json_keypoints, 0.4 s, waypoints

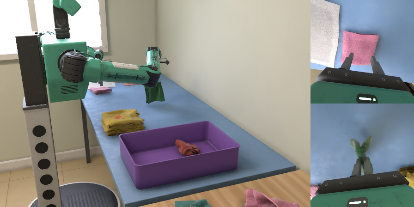R 590 167 140, -1 0 -100, -1 -100 0, 9. L 318 563 72, 0 0 -100, 0 -100 0, 55. Base. Camera -58 -1732 740, 31 89 -34, 94 -33 -2
{"right": {"points": [590.6, 167.1, 259.6, 590.0, 181.2, 139.5, 589.8, 152.0, 139.6]}, "left": {"points": [318.2, 562.9, 192.4, 317.8, 526.0, 72.2, 317.7, 600.7, 72.5]}, "base": [0.0, 0.0, 0.000]}

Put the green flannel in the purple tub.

{"right": {"points": [595.3, 41.7, 338.6, 597.2, 53.7, 218.6, 592.1, 29.5, 218.6]}, "base": [0.0, -0.1, 0.000]}
